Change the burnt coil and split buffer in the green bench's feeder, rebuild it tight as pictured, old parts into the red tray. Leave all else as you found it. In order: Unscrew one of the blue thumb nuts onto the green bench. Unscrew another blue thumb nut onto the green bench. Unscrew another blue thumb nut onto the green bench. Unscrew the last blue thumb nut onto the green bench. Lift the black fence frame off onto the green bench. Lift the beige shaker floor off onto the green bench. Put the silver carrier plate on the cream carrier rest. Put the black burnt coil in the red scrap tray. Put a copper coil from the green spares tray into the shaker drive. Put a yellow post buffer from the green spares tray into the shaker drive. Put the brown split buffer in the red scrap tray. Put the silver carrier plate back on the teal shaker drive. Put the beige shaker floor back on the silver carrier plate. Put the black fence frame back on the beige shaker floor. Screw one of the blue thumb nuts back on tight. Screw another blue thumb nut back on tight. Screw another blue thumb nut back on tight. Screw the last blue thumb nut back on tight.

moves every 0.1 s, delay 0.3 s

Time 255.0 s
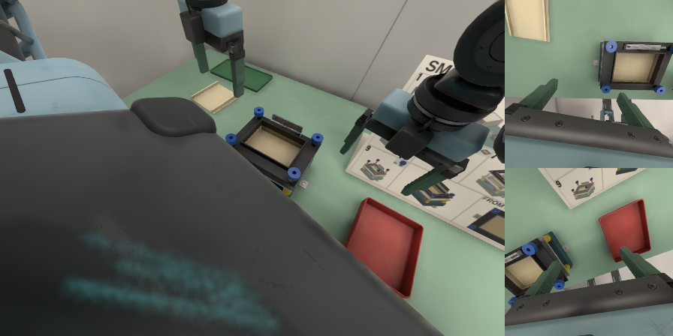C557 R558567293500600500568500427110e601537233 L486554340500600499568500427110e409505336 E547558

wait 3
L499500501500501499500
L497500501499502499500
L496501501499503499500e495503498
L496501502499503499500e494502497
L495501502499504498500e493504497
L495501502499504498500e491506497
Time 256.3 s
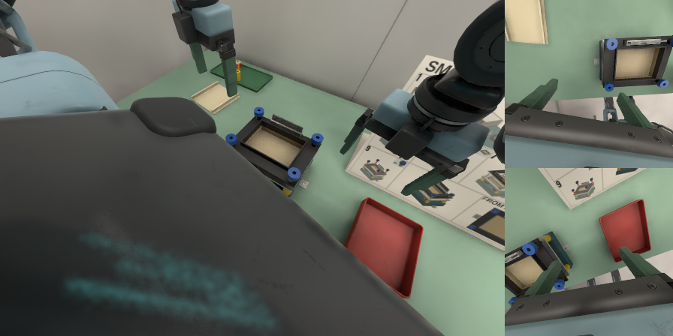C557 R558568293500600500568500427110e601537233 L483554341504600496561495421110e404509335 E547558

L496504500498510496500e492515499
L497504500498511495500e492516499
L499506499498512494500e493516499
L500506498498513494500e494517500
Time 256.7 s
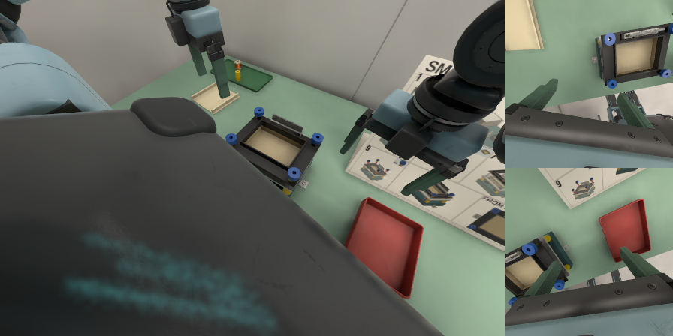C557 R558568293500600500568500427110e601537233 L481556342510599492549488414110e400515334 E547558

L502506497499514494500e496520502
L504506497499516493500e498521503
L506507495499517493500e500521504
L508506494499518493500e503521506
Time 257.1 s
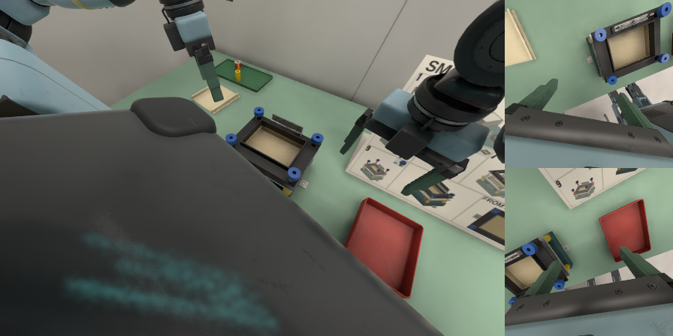C557 R558567293500600500568500427110e601537233 L481558341517598487531482406110e398523334 E547558

L510506493500520492500e505519508
L512505492500521492500
L515504491501522492500
L516504490502523492500e513517511
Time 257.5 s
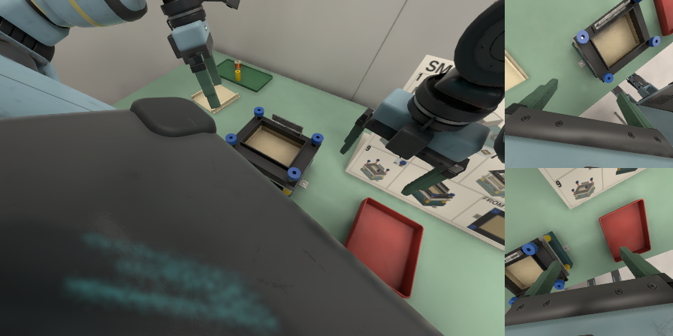C557 R558567293500600500568500427110e601537233 L484561339523595480502479402110e399532336 E547558

L517503489503524492500e513511510
L518501488503525492500e516508511
L518500487504525493500e521509513
L518499487505525493500e521506512
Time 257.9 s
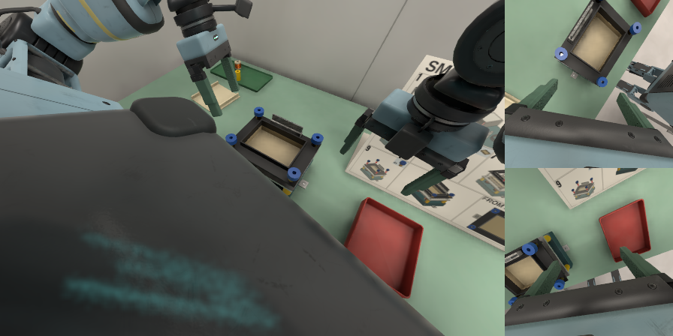C557 R558568293500600500568500427110e601537233 L491563334527593474466483407110e404539341 E547558

L518499487505526493500e523503512
L518498487506526494500e523499512
L517497486507526495500e524495512
L515496487507525495500e522490509
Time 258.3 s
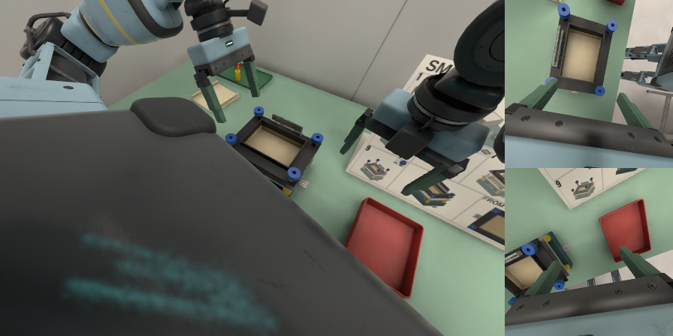C557 R558567293500600500568500427110e601536233 L498562328526592469432495427110e413542346 E547558

L514497488507524496500e521489508
L512496488508524497500e521488508
L511497489509523498500e523485507
L510496490509522498500e519485506
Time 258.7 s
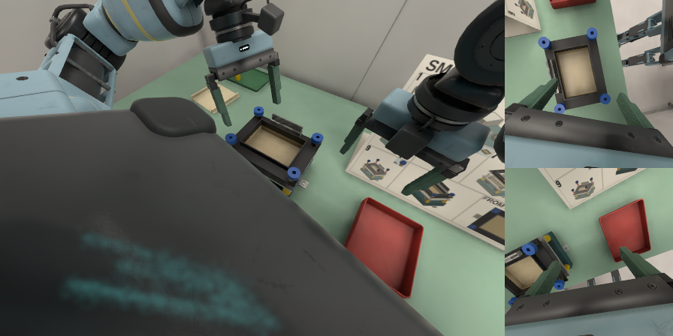C557 R558568293500600500568500427110e601537233 L505561323521593470410506457110e423539350 E547558

L509496492508521499500e518481504
L507497493508520500500e517482503
L506496494508519500500e515482502
L504497495508518501500e514482501
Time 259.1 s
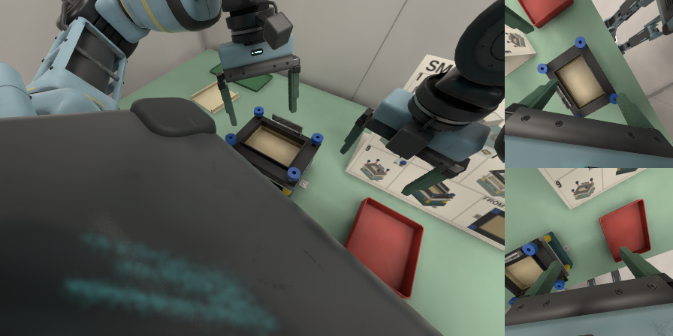C557 R558567293500600500568500427110e601537233 L509559318514596476401512491110e432531353 E547558

L503496497508516501500e513481500
Re500499499 L503497498508514501500e510481498
L502498498507513502500e508481498
L501498499506512502500
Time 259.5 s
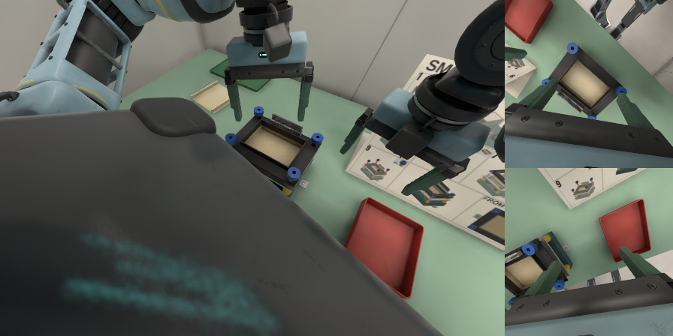C557 R558568293500600500568500427110e601537233 L511558317508599485402511519110e438524353 E547558

L501497500505510502500e507485497
L500498500505509502500
L500497500505507502500e504486497
L500498500504506501500
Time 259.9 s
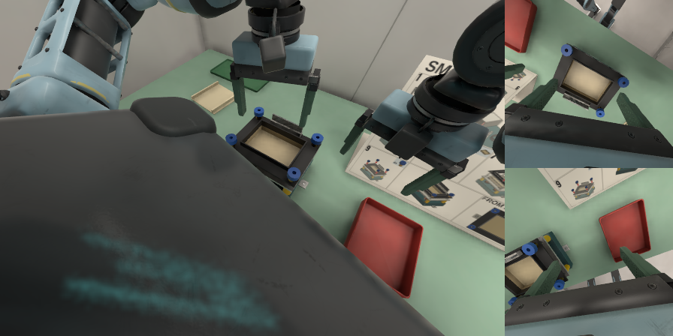C557 R558568293500600500568500427110e601537233 L512557316503600493407505537110e442517352 E547558

L500498501502504501500e502491497
L500499501501503501500
L500499500501502501500
L500500500
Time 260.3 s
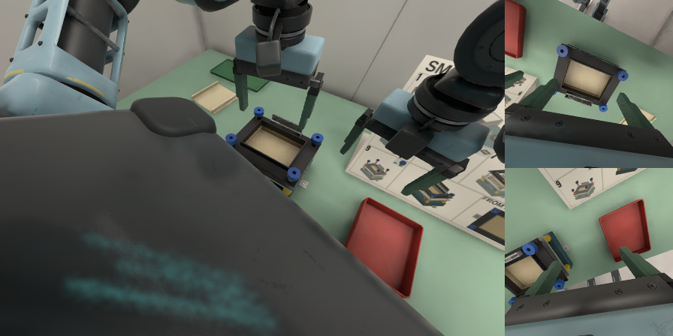C557 R558567293500600500568500427110e601537233 L512556316501600499411501546110e443512351 E547558

hold
hold
hold
B500502500
B499505499
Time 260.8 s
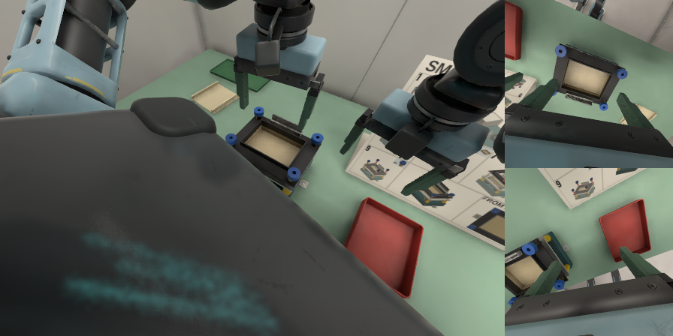C557 R558567293500600500568500427110e601537233 L512556316500600500412500547110e444511351 E547558

B498510499
B496515498
B495520498
B495524497
B494528497
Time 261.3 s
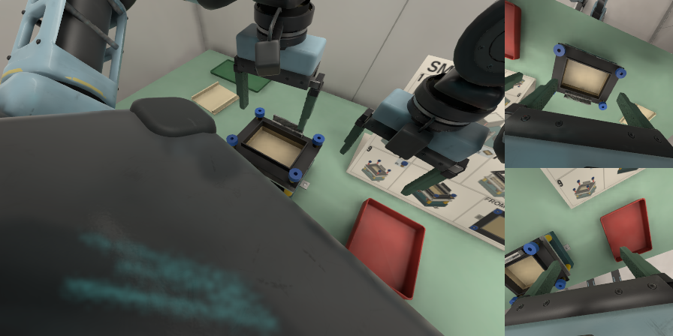C557 R558568293500600500568500427110e599537234 L512556316500600500412500547110e442511352 E547558

B493531496
B493533496
B493535496
B492537496
